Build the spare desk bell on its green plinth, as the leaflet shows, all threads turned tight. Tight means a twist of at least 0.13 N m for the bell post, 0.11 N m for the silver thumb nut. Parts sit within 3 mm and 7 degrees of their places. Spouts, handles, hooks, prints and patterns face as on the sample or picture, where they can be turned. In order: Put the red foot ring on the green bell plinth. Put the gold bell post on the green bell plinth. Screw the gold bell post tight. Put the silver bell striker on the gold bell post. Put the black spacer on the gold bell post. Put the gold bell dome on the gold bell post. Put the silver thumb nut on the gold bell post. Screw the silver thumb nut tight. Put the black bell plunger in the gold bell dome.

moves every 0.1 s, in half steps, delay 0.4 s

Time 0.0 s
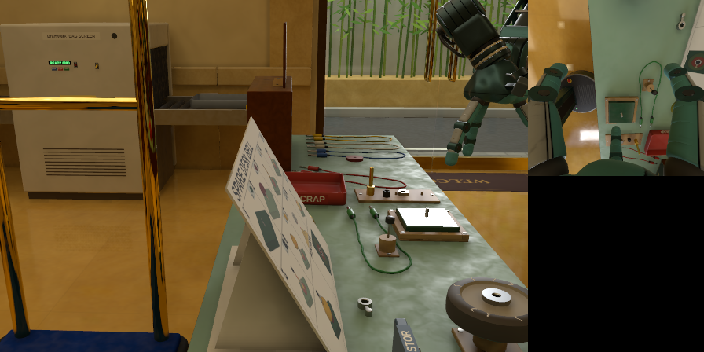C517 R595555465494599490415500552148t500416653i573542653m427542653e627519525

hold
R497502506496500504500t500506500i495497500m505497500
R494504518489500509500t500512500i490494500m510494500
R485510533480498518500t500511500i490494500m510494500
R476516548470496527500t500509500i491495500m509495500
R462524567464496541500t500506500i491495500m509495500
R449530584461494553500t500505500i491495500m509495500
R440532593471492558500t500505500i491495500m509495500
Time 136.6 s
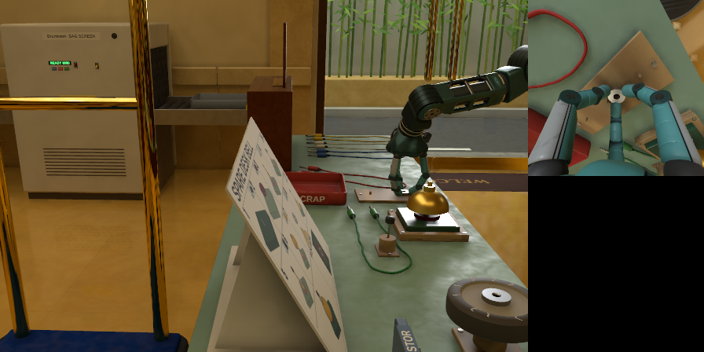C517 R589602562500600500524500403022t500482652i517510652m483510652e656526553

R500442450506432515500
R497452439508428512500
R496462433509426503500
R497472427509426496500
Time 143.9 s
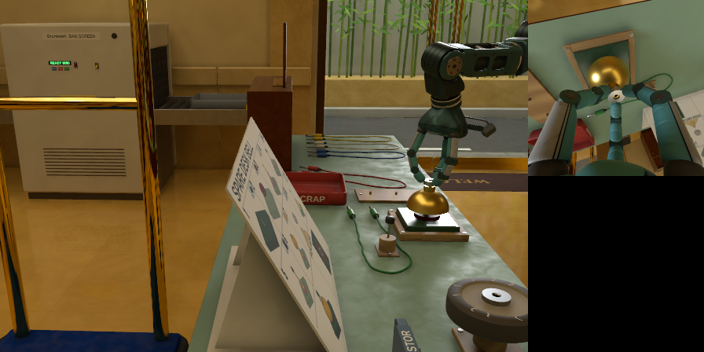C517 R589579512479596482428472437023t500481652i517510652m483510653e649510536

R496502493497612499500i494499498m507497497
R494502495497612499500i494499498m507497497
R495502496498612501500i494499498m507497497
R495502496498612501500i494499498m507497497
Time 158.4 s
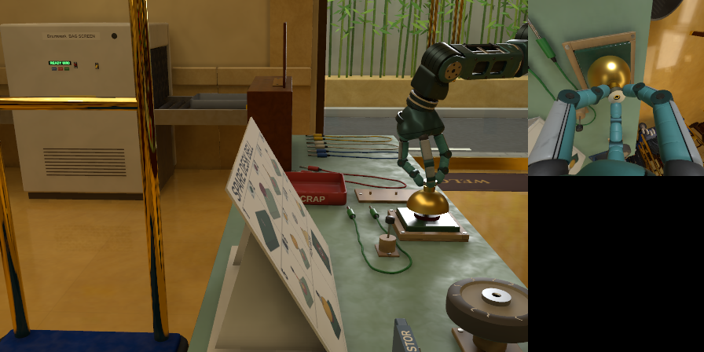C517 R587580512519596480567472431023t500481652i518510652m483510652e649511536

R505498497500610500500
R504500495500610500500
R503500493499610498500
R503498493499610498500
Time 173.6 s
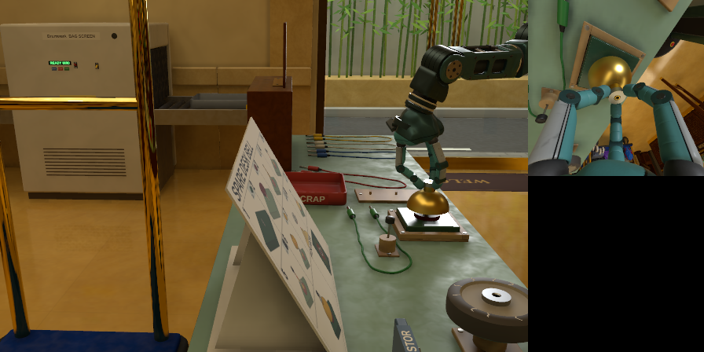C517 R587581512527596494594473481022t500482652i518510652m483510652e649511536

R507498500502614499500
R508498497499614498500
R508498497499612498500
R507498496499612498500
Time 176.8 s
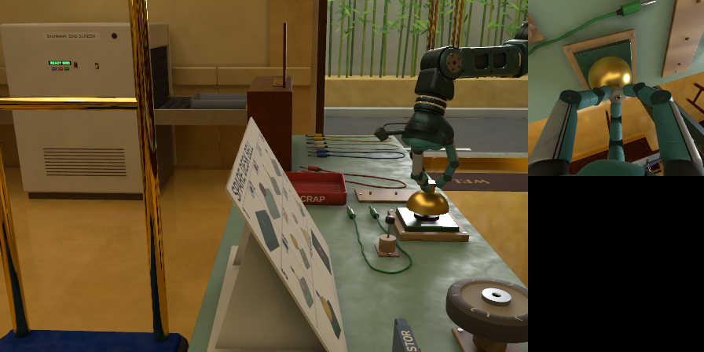C517 R587581511519596519567473570020t500483651i518510652m485509652e649511536

Rt500499499i501501499m499501499
Rt500499499i502501499m499501499
Rt500498500i503502500m497502500
Rt500498500i502501500
Rm499501500
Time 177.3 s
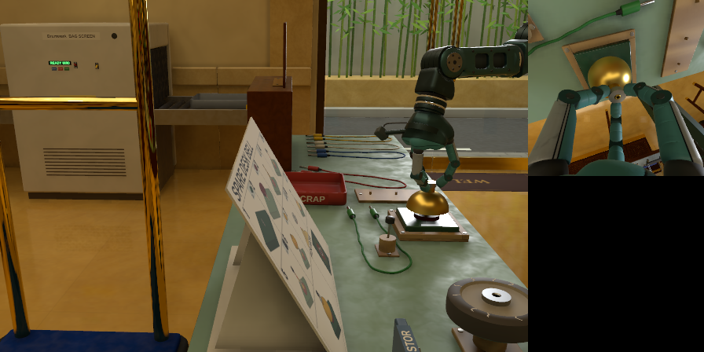C517 R587581511519596519567473569025t500480652i519511653m483510652e649511536

hold
hold
Rt500501500
hold
hold
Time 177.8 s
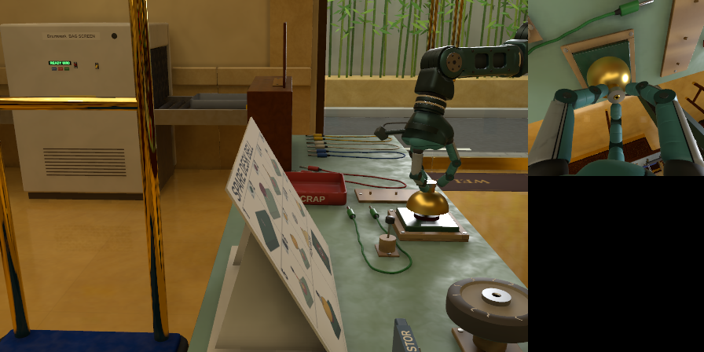C517 R587581511519596520567473569030t500478652i522513653m480511652e649511536

R500484500t500499500i499499499
R500468500498498501500t500503499i494497497m504497498
R497458499487484506500t500508497i488493495m510494495
R496458501477468513500t500513495i483490492m516491492
R488468501474462518500t500497502i503502503m496502503
R483484500475464517500m491505505
R483500500482472512500i510506505
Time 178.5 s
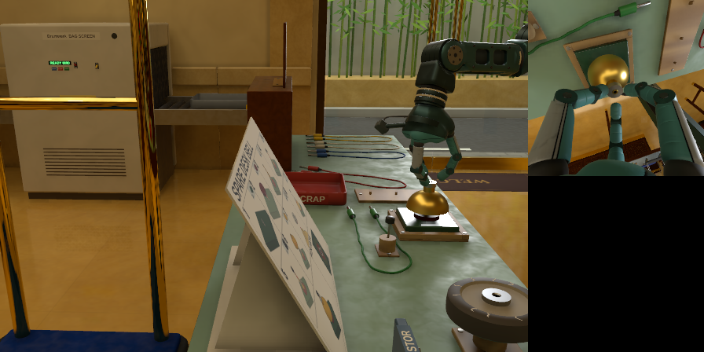C517 R587575511516597517564477573020t500481651i516509650m485509650e651514538

R487508499488484508500t500497501
R493508497495492503500
hold
hold
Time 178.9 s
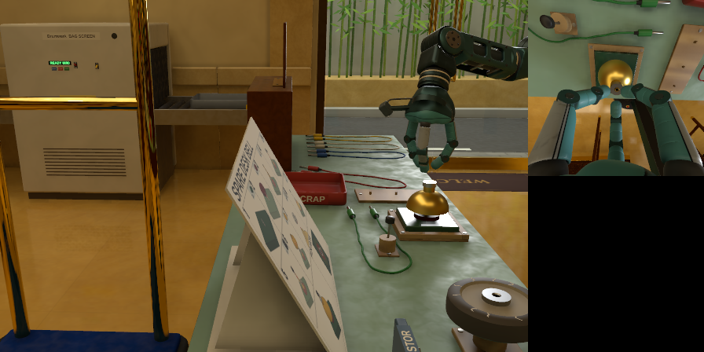C517 R584571510502600502544497590025t500479652i518510652m482510652e653520544

hold
hold
B501500500
B509500500
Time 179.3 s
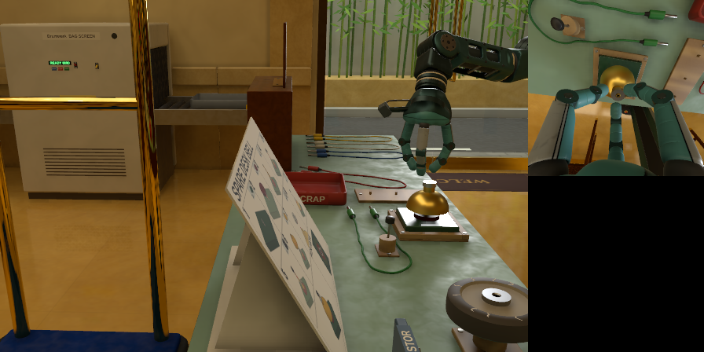C517 R583572510500600500541500591027t500478653i519511652m481511652e653520545

B523500500
B539500500
B549500500
B554500500
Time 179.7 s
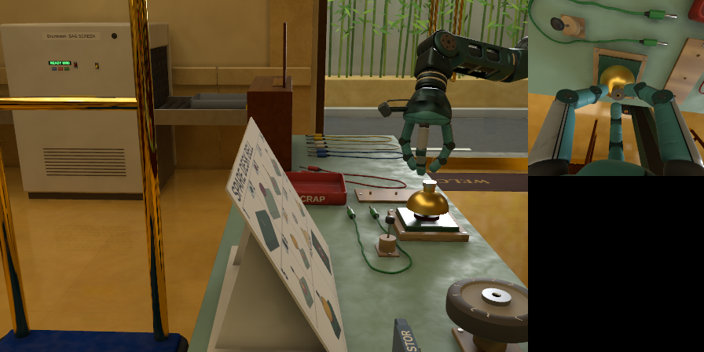C517 R582572510500600500541500591027t500478653i519511652m481511652e652520544

B552500500
B544500500
R507494507 B531500500
B515500500
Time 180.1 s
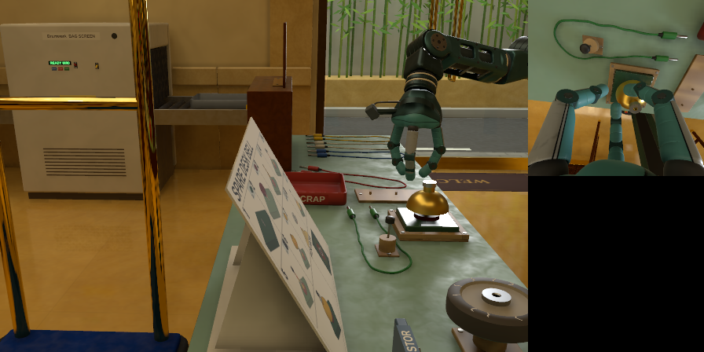C517 R572572496500600500541500591028t500478653i519511652m481511652e644520533

hold
hold
hold
hold
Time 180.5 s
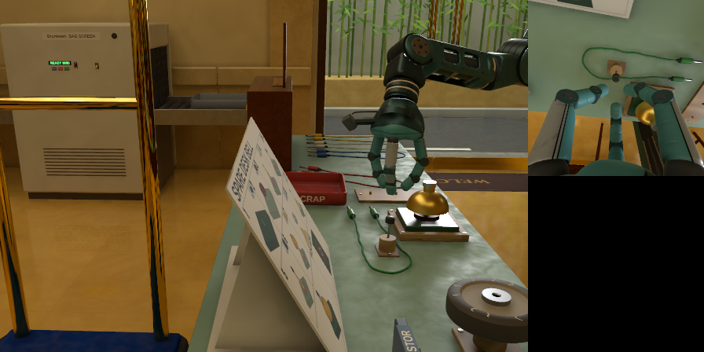C517 R561573482501600500541499591028t500478653i519511652m481511652e632520518

hold
hold
hold
hold
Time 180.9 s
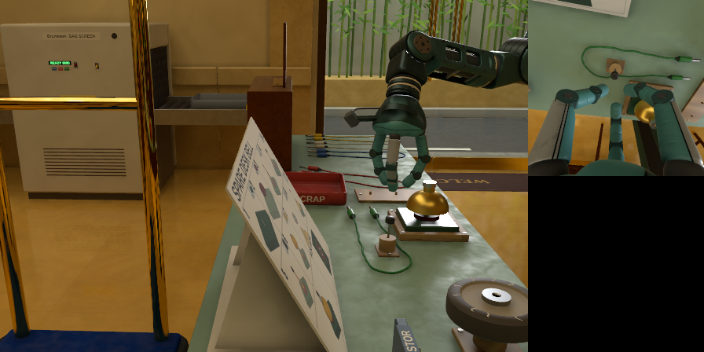C517 R562572483500600500541500591028t500478653i519511652m481511652e632520518

R501512502500498500500
R497528499500494500500
R495546496500492500500
R495558496500492500500
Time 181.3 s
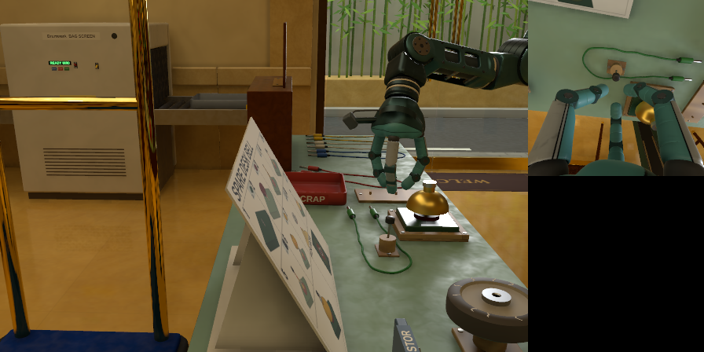C517 R561572483500600500541500591028t500478653i519511652m481511652e632520518

R497558499500494500500
R498548501498496501500
R500532500
R500522500
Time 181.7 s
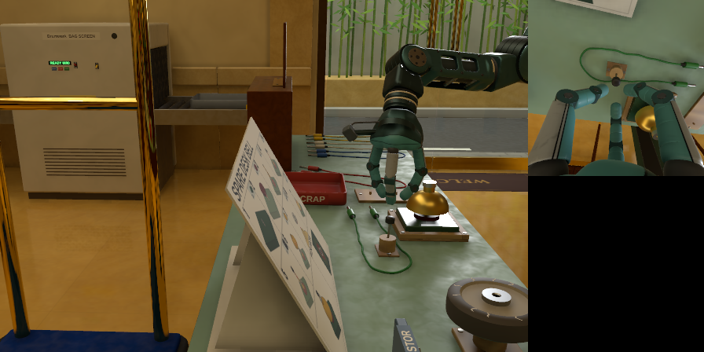C517 R561580483500600500537500593028t500478653i519511652m481511652e631519517

R500510500
hold
hold
R500500500t500503500i498499500m502499500
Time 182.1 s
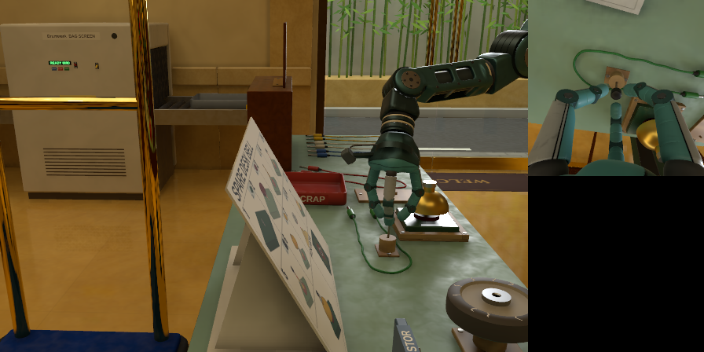C517 R561589483500600500535500594028t500478653i519511652m481511652e628516517

Rt500505500i496498500m504498500
Rt500505500i496498500
Rt500505500i496497500m504498500
Rt500505500i496497500m504498500
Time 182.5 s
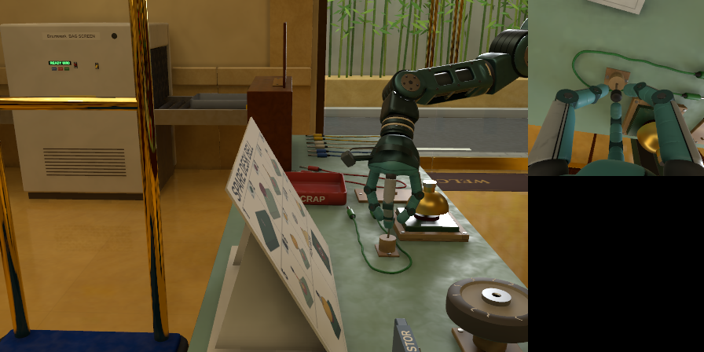C517 R561590483500600500535500594027t500478653i519511652m481511652e628515517

Rt500505500i495497500m504498500
Rt500501499i499499499m501499499
Rt500504498i495497497m505497497
Rt500507496i491495494m509495495
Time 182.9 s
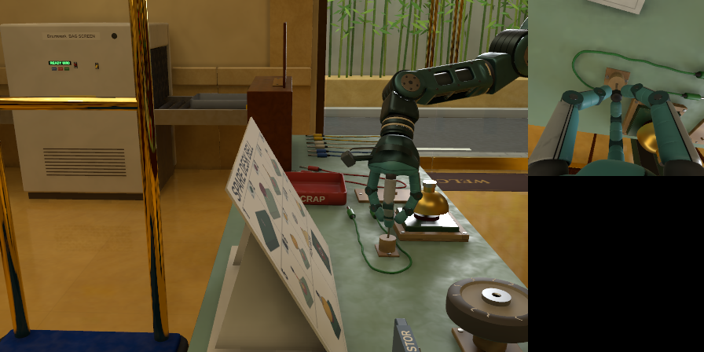C517 R560590483500600500535500594016t500485653i514508653m485508653e628515517

Rt500509496i489493494m511494494
hold
hold
R500486500
R500472500
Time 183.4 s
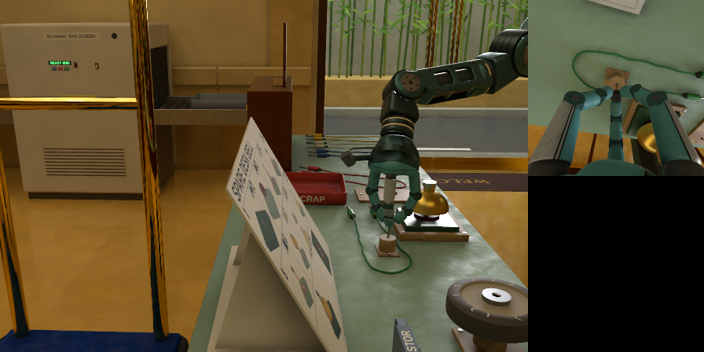C517 R560590483500600500535500594013t500486652i513508652m487508652e628515517

R500460500
R503452501501500502500
R506438505498502508500
R515430512495502513500
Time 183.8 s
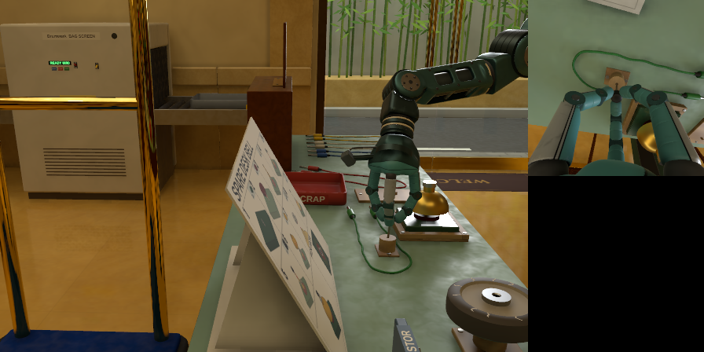C517 R560589483500600500535500594013t500487652i513508652m487508652e628516517

R532430529493504514500
R546432543495506513500
R562444559497506507500
R570458571502506496500
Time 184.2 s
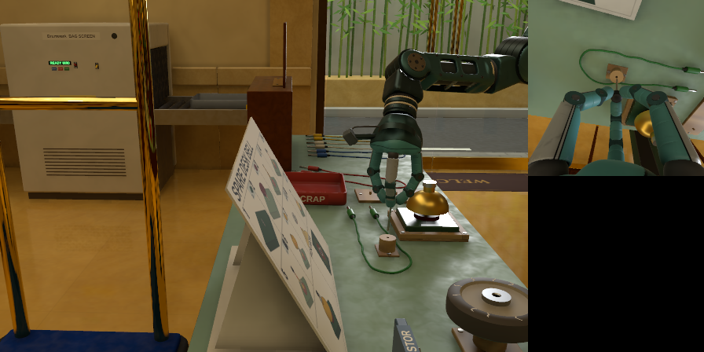C517 R561576483496600499536503593013t500487652i513508652m487508652e635523519

R568474568505506487500
R555486557506504481500
R540496541505502482500
R525500526504502488500
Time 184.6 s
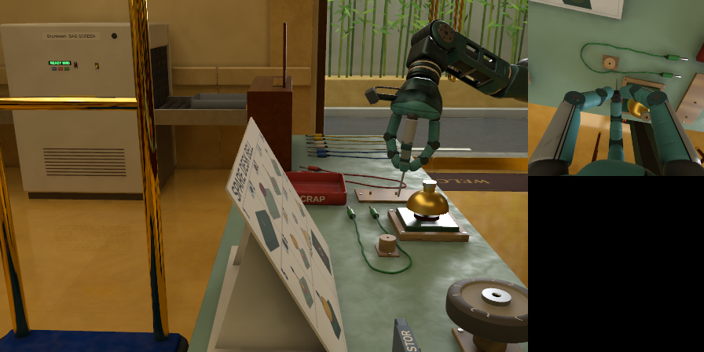C517 R572563493488599496539509592013t500487652i513508652m487508652e646533526

R515502514
hold
hold
hold
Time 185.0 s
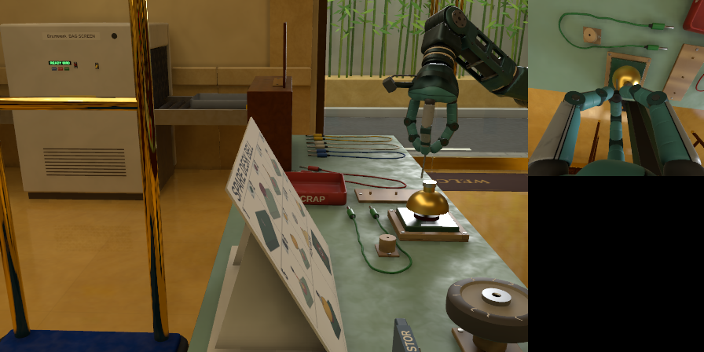C517 R582560504497600499542502591013t500487652i513508652m487508652e648535529

R503500508501500497500
R508502519499500496500
R512506525498500497500
R514510524498500497500
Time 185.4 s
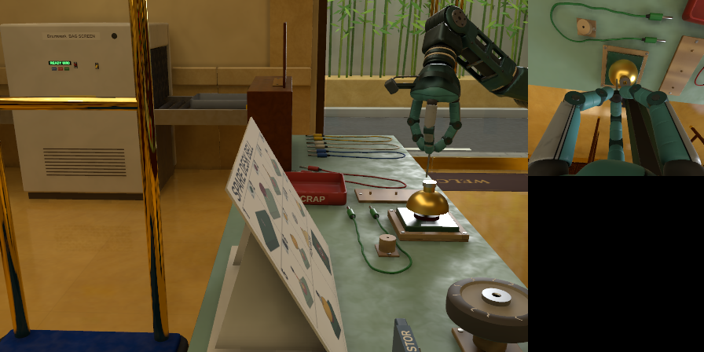C517 R584560506500600500542500591013t500487652i513508652m487508652e648535529

R508512516
R503512508499500498500
hold
hold
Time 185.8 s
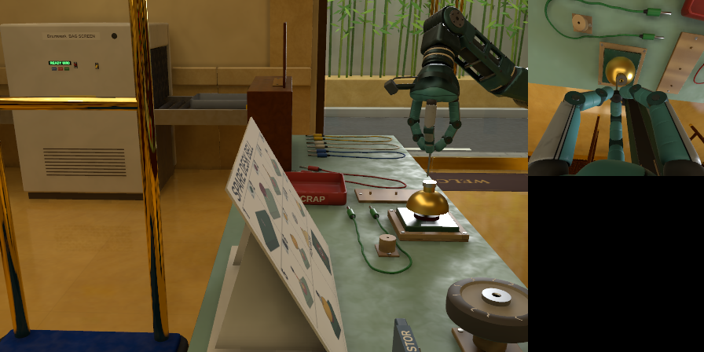C517 R586561510502600499542500591013t500487652i513508652m487508652e650536532

hold
hold
R503502501
R503504501
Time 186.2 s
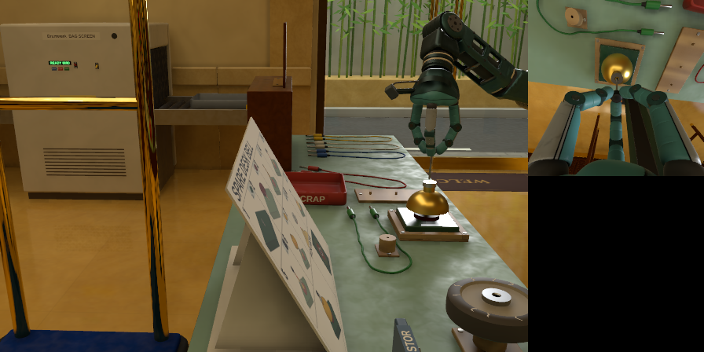C517 R587563511503600498542500591013t500487652i513508652m487508652e650537532

R500508500
R500510500
R500510500
R500510500
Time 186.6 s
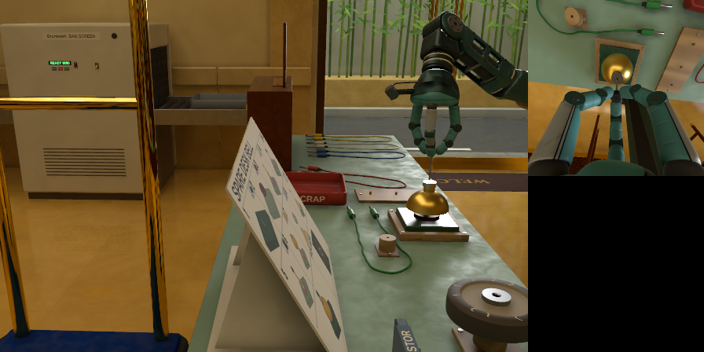C517 R587563511503600498542500591013t500487652i513508652m487508652e651537532

R500512500
R502512499
R500510500
R500510500
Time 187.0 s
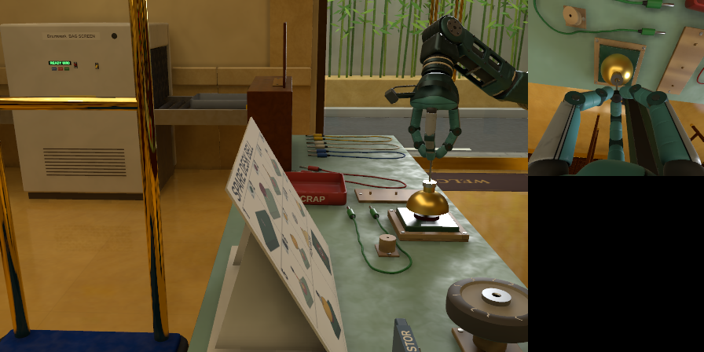C517 R587566511503600498542500591013t500487652i513508652m487508652e652537532

R500510500
R500510500
R500510500
R500512500
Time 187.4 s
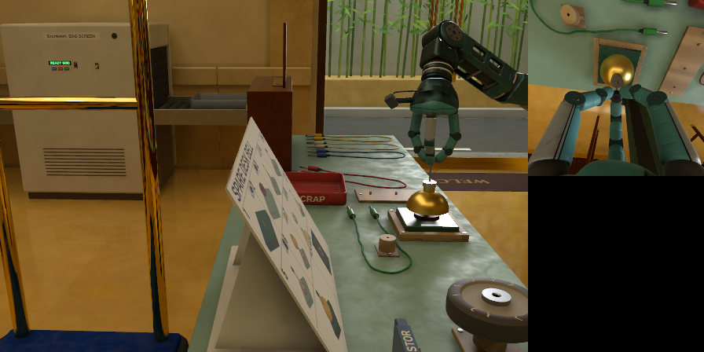C517 R587568511503600498542500591013t500487652i513508652m487508652e652538533

R500512500
R500510500
R500510500
R500512500
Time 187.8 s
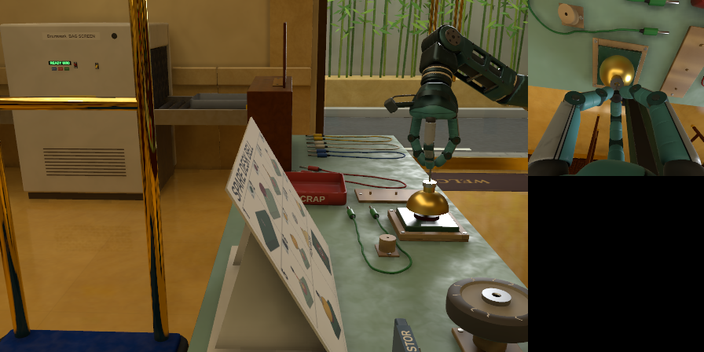C517 R587570511503600498542500591013t500487652i513508652m487508652e653538533

R500512500
R500510500
R500510500
R500510500
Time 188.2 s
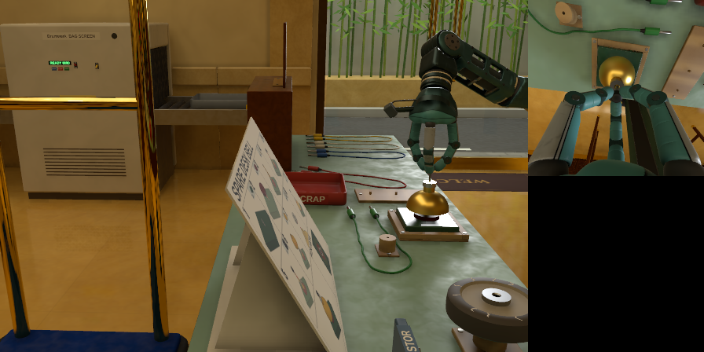C517 R587572511503600498542500591013t500487652i513508652m487508652e654539533

R500510500
R500510500
R500508500
R500504500
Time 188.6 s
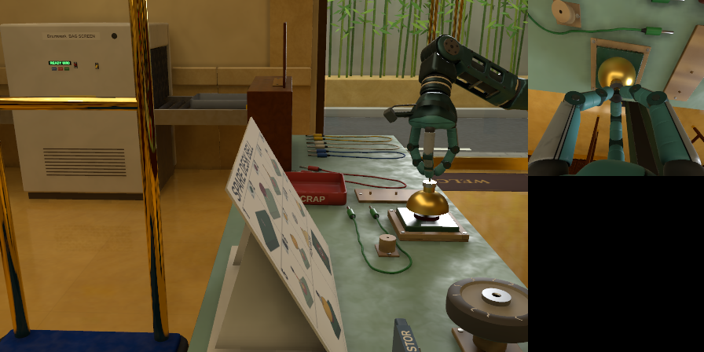C517 R587575511503600498542500591013t500487652i513508652m487508652e655539533

hold
hold
Rt500504498i495497498m505497498
Rt500499500i499500500m501500500
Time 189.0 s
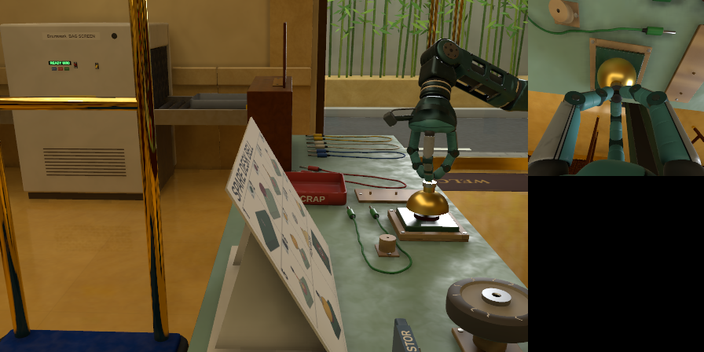C517 R587577511503600498542500591012t500487652i513508652m487508652e655539533

Ri501500500m499500500
Rt500499500i501501500m499501500
Rt500498500i502501500m498501500
Rt500497500i502501500m498501500
Rt500491500i507504500m493504500
Rt500486500i511507500m488507500
Rm491505500
hold
